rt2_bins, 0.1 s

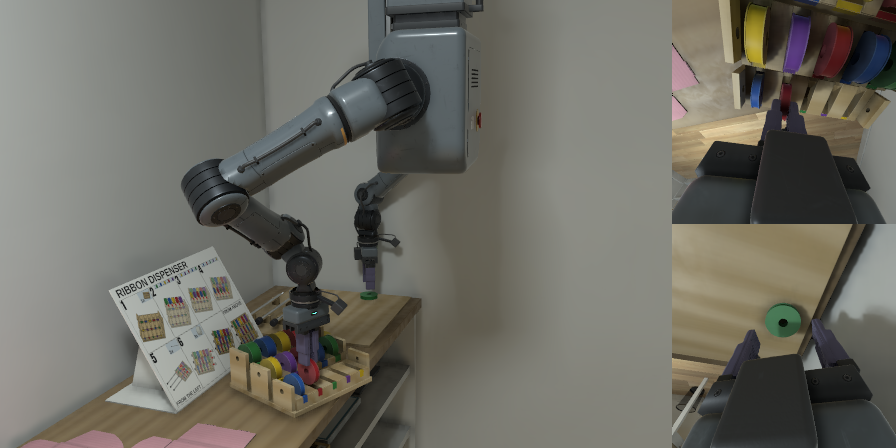R 300 -615 61, 0 0 -100, 36 -93 0, 77. L 249 116 103, 0 0 -100, -47 -88 0, 12. Base. Camera -230 1409 677, 29 -94 -20, -96 -29 -3

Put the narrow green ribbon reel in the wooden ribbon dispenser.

0 128 128 122 128 128 128 47 128 128 124 128 128 128 255 128 128 128
